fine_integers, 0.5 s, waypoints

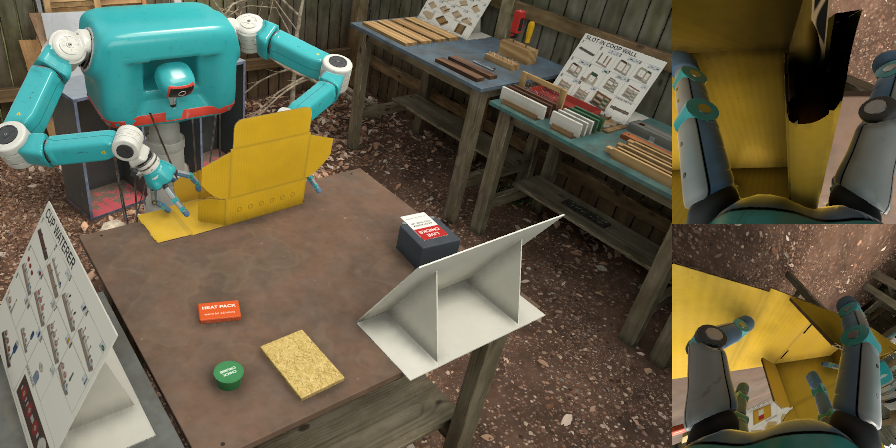R 448 -113 808, 15 57 -81, 19 79 58, 85, tips 0 -49 123, 75 0 122, 0 49 124, -75 0 122. L 466 201 774, 2 0 -100, -71 70 -2, 126, tips 0 96 107, 96 0 108, 0 -99 106, -96 0 108. Base. Camera 1822 -606 1706, -67 50 -55, 54 84 9
44820,-11250,80843,3549,28920,9314,8495,0,-4940,12323,7451,0,12220,0,4895,12350,-7511,0,12191,46619,20053,77394,-12078,28831,-173,12610,0,9624,10663,9645,0,10836,0,-9921,10564,-9599,0,10796,0,0,0

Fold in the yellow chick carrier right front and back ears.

46413,-7441,80520,-8,29841,9591,8717,0,-5267,12323,6779,0,12323,0,4853,12351,-5069,0,12324,46474,20271,76410,-12489,28769,-124,12610,0,9633,10656,10631,0,9149,0,-10696,9187,-9697,0,10675,-57,9,-14
